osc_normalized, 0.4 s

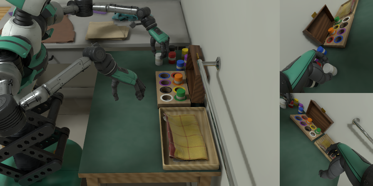R 506 -251 163, 0 0 -100, 97 25 0, 63, tips 15 8 124, 21 86 125, 4 86 125, -13 87 122, -27 89 109. L 650 243 52, 4 -4 -100, -74 67 -5, 32, tips 15 -21 125, 24 -67 125, 7 -68 125, -10 -40 66, -21 -39 59. Base. Camera 560 -1279 898, -1 82 -58, 100 -1 -2

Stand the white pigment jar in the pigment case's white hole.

[0.000, 0.000, 0.000, 0.000, 0.000, 0.000, -0.31, 0.000, 0.000, 0.000, 0.000, 0.000, 0.000, 0.000, 0.000, 0.000, 0.000, 0.000, 0.000, 0.000, 0.000, 0.000, 0.000, 0.000, 0.000, 0.000, 0.000, 0.000, 0.70, 0.005, -0.043, -0.007, -0.002, 0.020, -0.004, -0.006, 0.017, -0.005, 0.001, 0.000, -0.034, 0.004, -0.006, -0.029, 0.000, 0.000, 0.000]
